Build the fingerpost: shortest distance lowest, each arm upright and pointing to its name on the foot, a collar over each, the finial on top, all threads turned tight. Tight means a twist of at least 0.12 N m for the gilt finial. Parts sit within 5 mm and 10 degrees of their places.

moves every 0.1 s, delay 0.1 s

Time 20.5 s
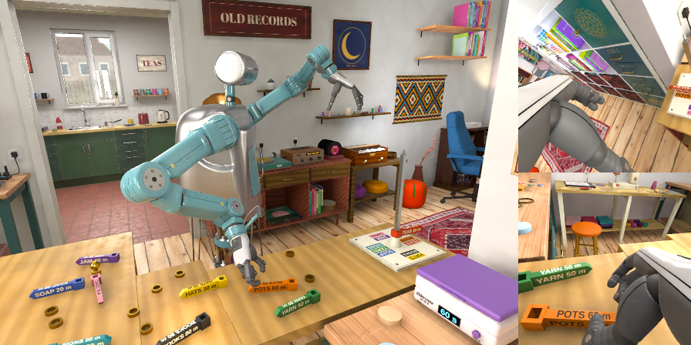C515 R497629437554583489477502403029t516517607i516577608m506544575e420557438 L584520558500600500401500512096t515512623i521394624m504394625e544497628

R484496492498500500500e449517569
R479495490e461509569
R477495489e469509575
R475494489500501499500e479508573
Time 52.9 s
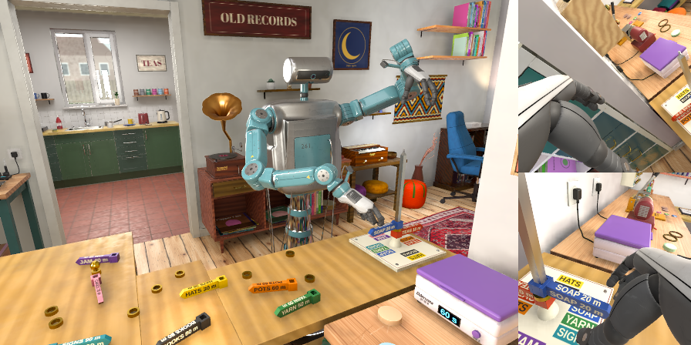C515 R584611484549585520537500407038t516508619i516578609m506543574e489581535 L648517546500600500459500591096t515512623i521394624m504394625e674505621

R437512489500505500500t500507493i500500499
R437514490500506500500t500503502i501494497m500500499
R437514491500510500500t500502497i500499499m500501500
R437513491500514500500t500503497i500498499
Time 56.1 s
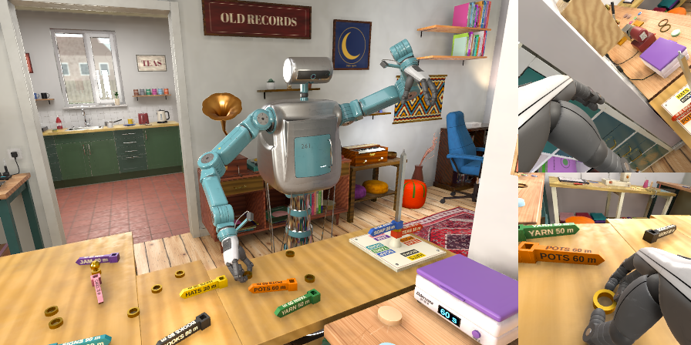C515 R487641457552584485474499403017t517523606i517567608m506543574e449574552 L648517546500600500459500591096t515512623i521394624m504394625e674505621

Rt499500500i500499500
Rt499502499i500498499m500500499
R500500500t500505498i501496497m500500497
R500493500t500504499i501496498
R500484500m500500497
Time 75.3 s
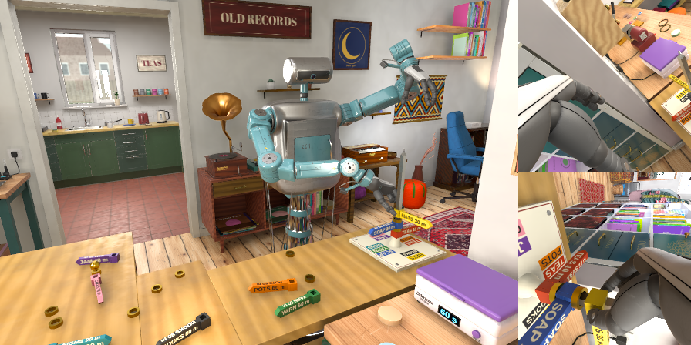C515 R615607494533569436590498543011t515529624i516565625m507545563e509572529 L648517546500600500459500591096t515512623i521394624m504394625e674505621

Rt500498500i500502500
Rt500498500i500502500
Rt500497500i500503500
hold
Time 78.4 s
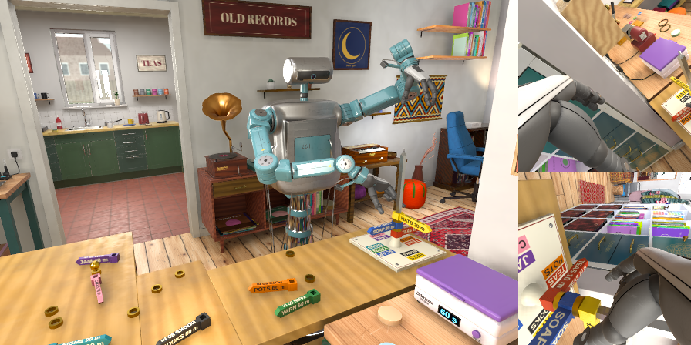C515 R610602502531571436591498541051t515503624i515594626m507544574e503573530 L648517546500600500459500591096t515512623i521394624m504394625e674505621

R458496514515515505500t501512483i500490491
R452503505520519505500t500509486i500490484
R450508498522520504500t500505491i501490485
R450513493523521503500t499501498i500499499
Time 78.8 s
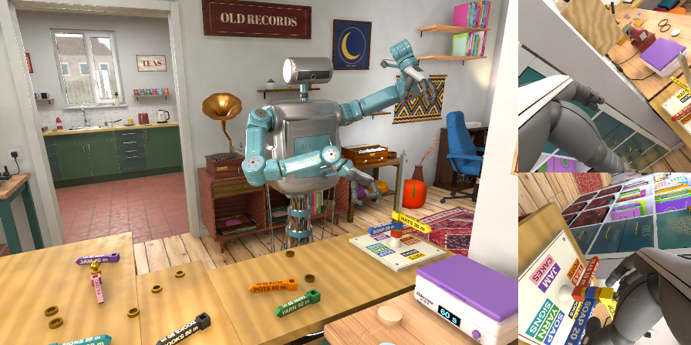C515 R589603505511587452599497517031t516515608i516579611m507544574e491574530 L648517546500600500459500591096t515512623i521394624m504394625e674505621

R450515490523521501500t500506498i500498502m500500498e468496505
R451517488524520500500t500501500i500500499m499500500
R452520485524519498500t500504499i500494494m500500499
R453522483524519496500t500506499i501491494m500500497
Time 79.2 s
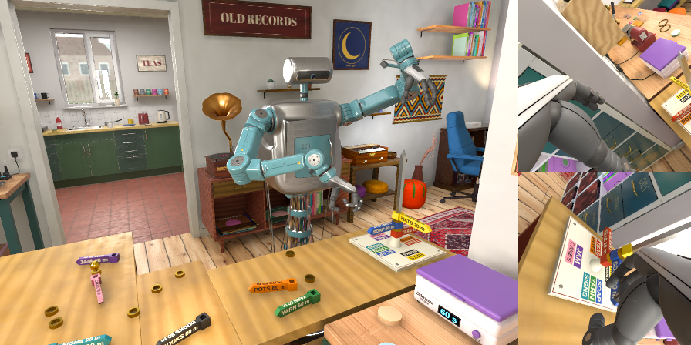C515 R568611500500599483599498486028t516518607i516577610m506544573e477573533 L648517546500600500459500591096t515512623i521394624m504394625e674505621

R451523481523519494500t500499500i500500498m500500501
R448522480522520492500t500497500
R444522481521520491500
R441522481520519490500
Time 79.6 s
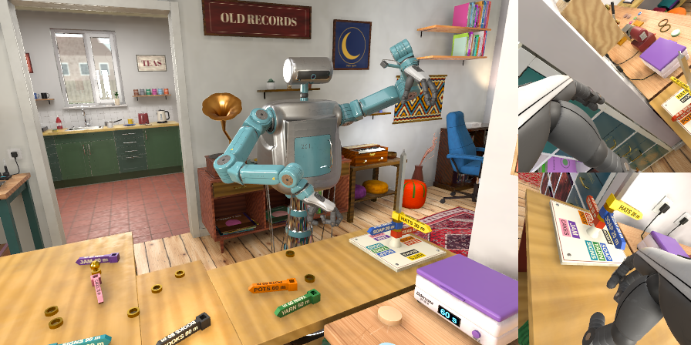C515 R547620492509598516590499457028t516518607i516577608m506544574e464573538 L648517546500600500459500591096t515512623i521394624m504394625e674505621

R440522482519519489500
R442521483517519488500
R448518485515517489500
R462513490510512491500
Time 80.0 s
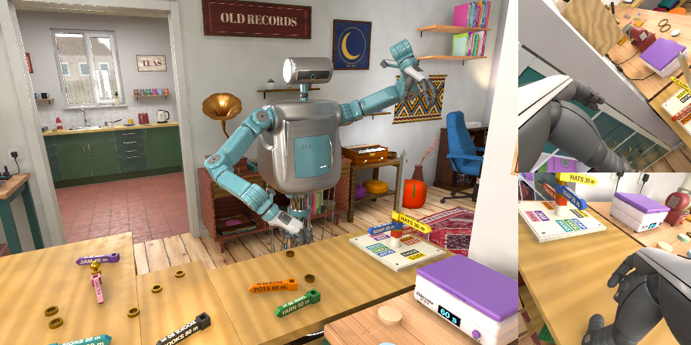C515 R523629485532588536575500434029t516517607i516577608m506544574e457574544 L648517546500600500459500591096t515512623i521394624m504394625e674505621

R477508494506507494500
R489504497
R497501499501501500500
hold
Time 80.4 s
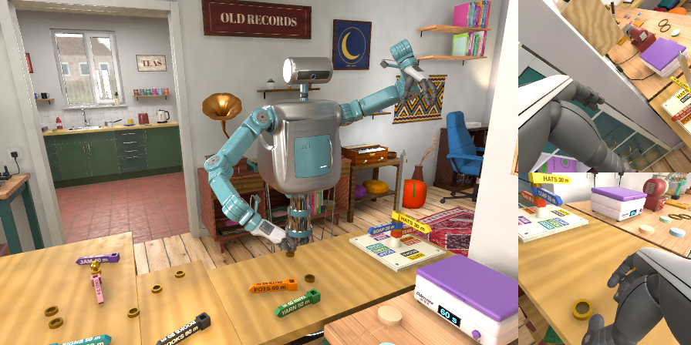C515 R517631483539584539571500429029t516517607i516577608m506544574e457575545 L648517546500600500459500591096t515512623i521394624m504394625e674505621

hold
R503504503t500501500
R506508506t500503499i500497499m500500499
R510514510t500501500i500498500m500499500
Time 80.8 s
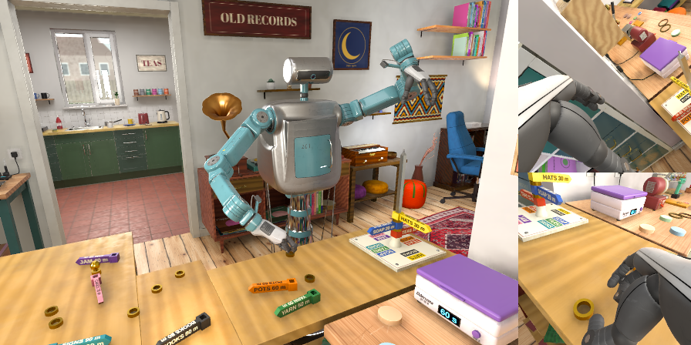C515 R518632484538584539571500429028t516518607i516577608m506544574e457576546 L648517546500600500459500591096t515512623i521394624m504394625e674505621

R512517511t500503499i500497499m500500499
R510518509t500499500i500500501m500500501
R506516505t500502500i500498500
R503512503t501504500i501495500
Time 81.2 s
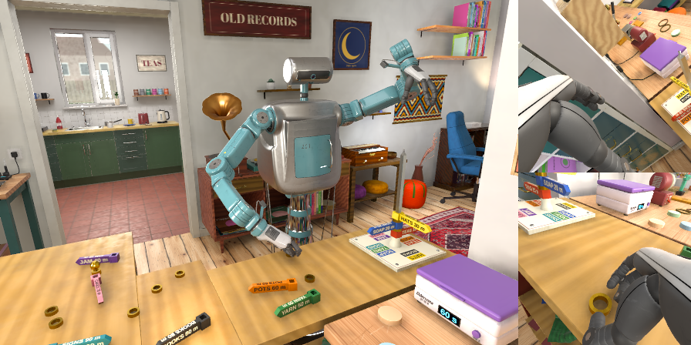C515 R522639488538584539571500429025t516519606i516575608m506544574e459579547 L648517546500600500459500591096t515512623i521394624m504394625e674505621

R502507502t501504500
R501503501t501503500i501495500
Ri500495500
R500501500t500501500
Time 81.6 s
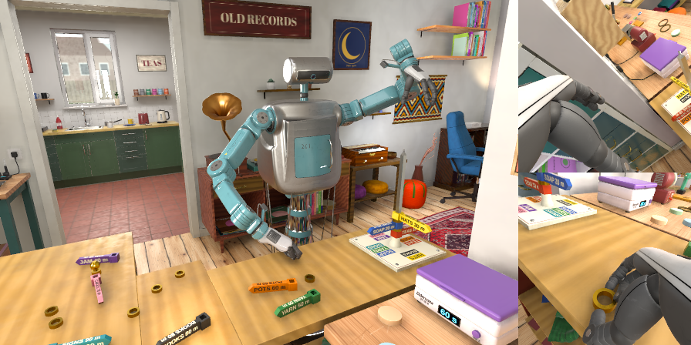C515 R523641488538584539571500429018t517523606i517568607m506544575e460580548 L648517546500600500459500591096t515512623i521394624m504394625e674505621

Rt500503500i500495500
Rt500504500i500495500
Rt499500500i500499500
R500500500t500502499i501498499m500500498
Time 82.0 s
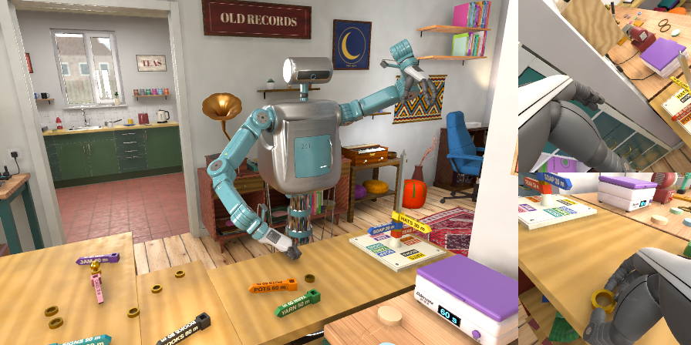C515 R523641488538584539571500429016t517524607i517566608m506544575e460580548 L648517546500600500459500591096t515512623i521394624m504394625e674505621

R500493500t500505498i501495497m500500497
R500483500
R502467500t500502499i500497498m500500497e485483499
R506454500t500501500i500497499m500500497e483477497
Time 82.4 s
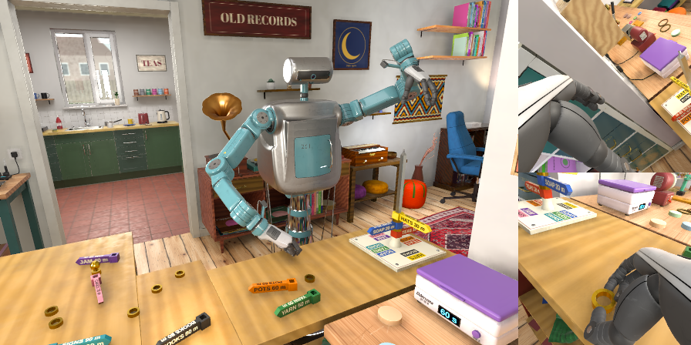C515 R523634488538584539571500429015t517526606i517566608m506544572e456576547 L648517546500600500459500591096t515512623i521394624m504394625e674505621

R513446498m500500497
R521444497t500502499i501496498m500500497
R526444496500501500500i501495498m500500497
R528444496t500503498i501494497m500500497
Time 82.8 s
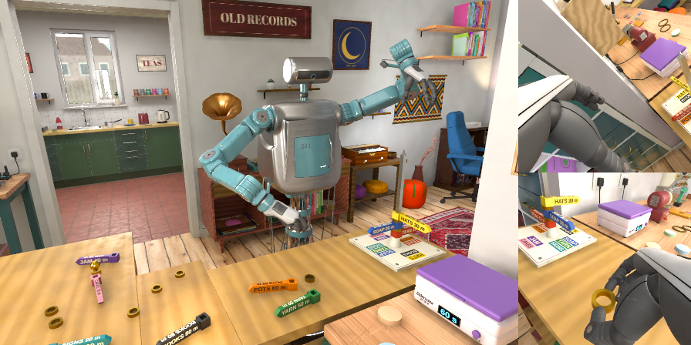C515 R531610488538584538570500429015t517526606i517566608m506544568e453568544 L648517546500600500459500591096t515512623i521394624m504394625e674505621

R528445496t500504498m500500497
R530446496i501493497m500500497
R532447496
R534448495500501499500m500501498
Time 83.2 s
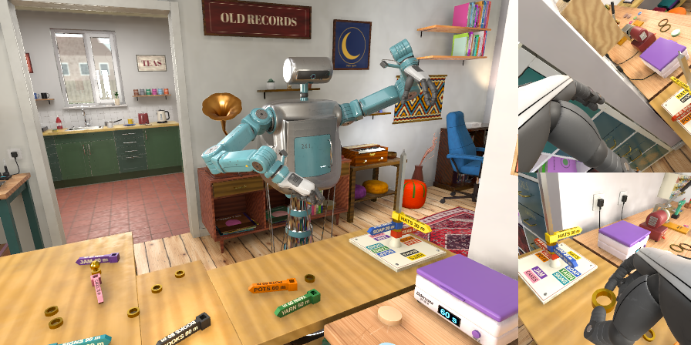C515 R544587487538584538570500429014t518526606i517566607m506544564e459563536 L648517546500600500459500591096t515512623i521394624m504394625e674505621

R537450495
R539453495
R542456494500501500500i501494498e535480476
R546460492t500501499i501496499
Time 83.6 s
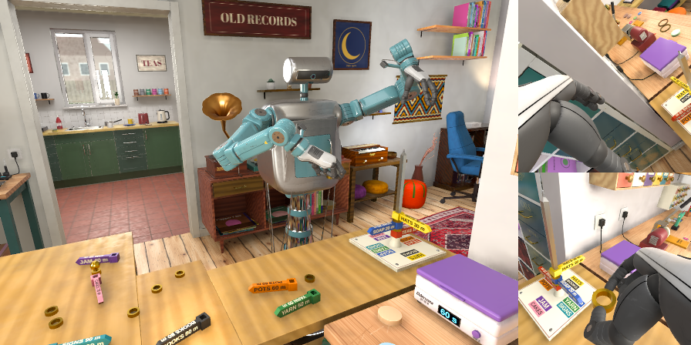C515 R561567485539584538569500428015t518526606i517567608m506545563e474556526 L648517546500600500459500591096t515512623i521394624m504394625e674505621

R550465492t499500499
R554471493499502499500m500500501
R556476496499503499500t499501499
R557480500500503500500t500502499i500496498
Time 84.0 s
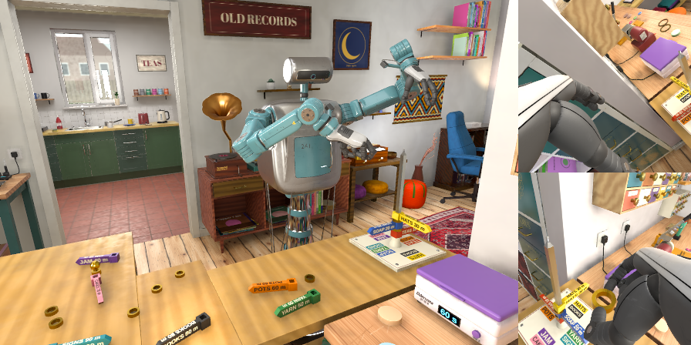C515 R583554483540584537567500426015t517525606i518566608m506545564e495547520 L648517546500600500459500591096t515512623i521394624m504394625e674505621

R558483507500503500500t500503499i500495498m500500499
R558487514499503500500t501504499i501494498
R552491519499503499500t500504498i501493497
R544494519499503499500t500505498
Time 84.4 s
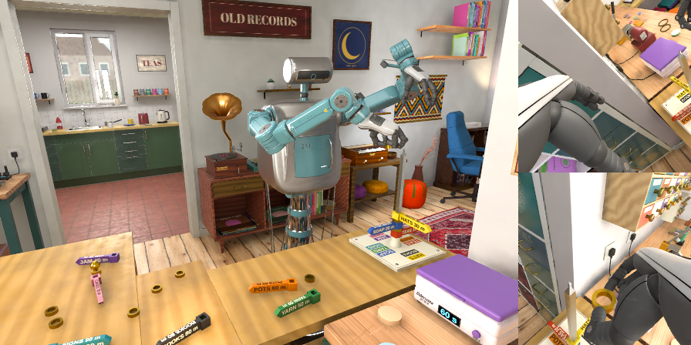C515 R607548490541584535565500424015t518526606i517566608m506545563e514541521 L649517546500600500459500591096t515512623i521394624m504394625e674505621

R531497514500503499500t500503498i501494497
R519497509t500501499i501496498
R509499504500501500500t500500499i501497498m500500501
Rt499500499
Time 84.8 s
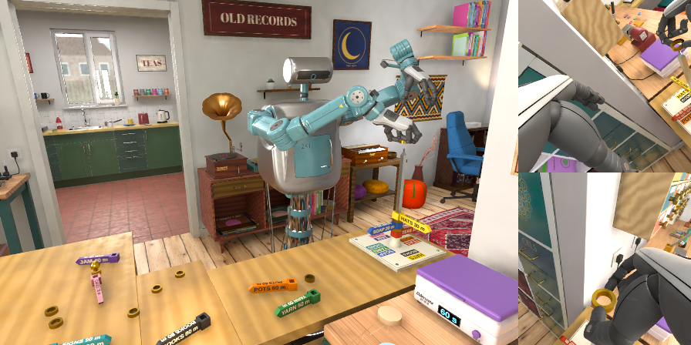C515 R617546494543584534562500422015t518526606i518566608m506545563e521540522 L648517546500600500459500591096t515512623i521394624m504394625e674505621

Ri500497499m500500502
hold
R499501500
R499507499e496501499
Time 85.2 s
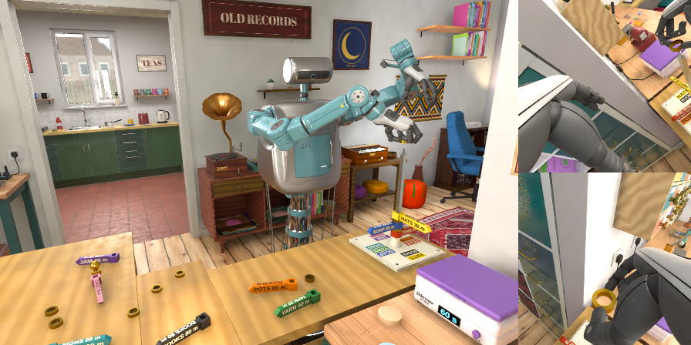C515 R617547494543584533562500422016t517525606i517566607m506545565e521540522 L648517546500600500459500591096t515512623i521394624m504394625e674505621

R498513498
R498517498
R499519499
R500519500
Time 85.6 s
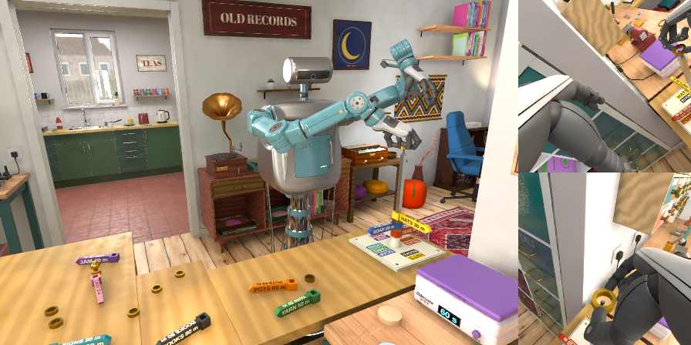C515 R616553494543584534562500422016t517525606i517566607m506545565e518543522 L648517546500600500459500591096t515512623i521394624m504394625e674505621

R500519500
R500522500
R500528500
R500538500
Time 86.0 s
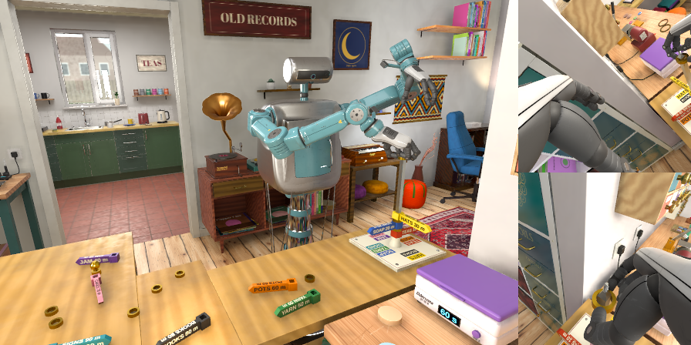C515 R616563494543584534562500422016t517525606i517566607m506545565e517549523 L648517546500600500459500591096t515512623i521394624m504394625e674505621

R500546499
R500551499
R500552500
R500552500e497522508
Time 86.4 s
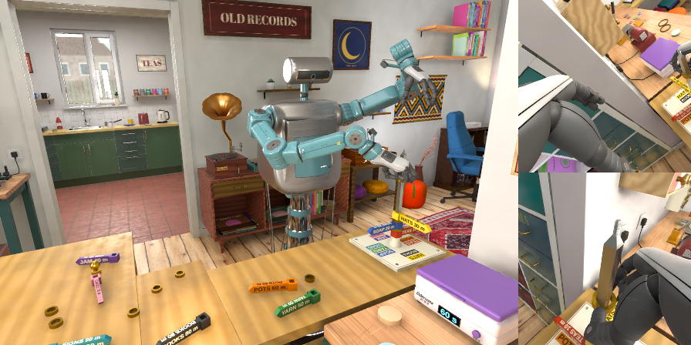C515 R616584493543584534562500422016t517525606i517566607m506545565e515560525 L648517546500600500459500591096t515512623i521394624m504394625e674505621

R501550500e499520508
R500543500e501517508
R500535501t500501500i500498499e502515507
R500524500t500501500i500499500
